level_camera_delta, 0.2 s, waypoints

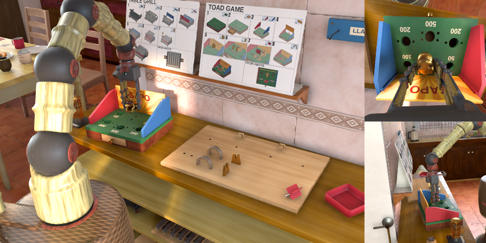R -258 694 1533, 1 100 -1, -90 1 43, 49. Base. Camera 829, -3 46 89, 100 6 0

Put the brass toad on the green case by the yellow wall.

R496523520501508500491 B500500500
